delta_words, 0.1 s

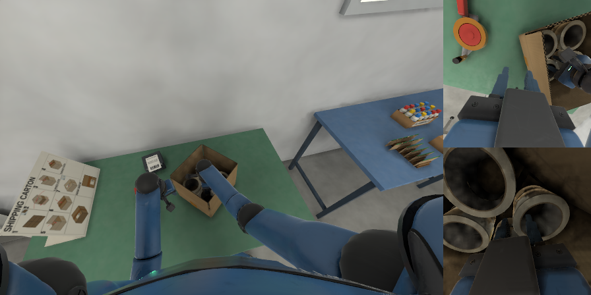R -82 882 382, -1 100 -3, 16 -3 -99, 36. L -238 728 285, 3 98 21, 87 -13 47, 36. Base. Camera 978, 0 79 61, 100 0 0

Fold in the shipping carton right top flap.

R right 0 tipaway 0 L right 0 B500500500
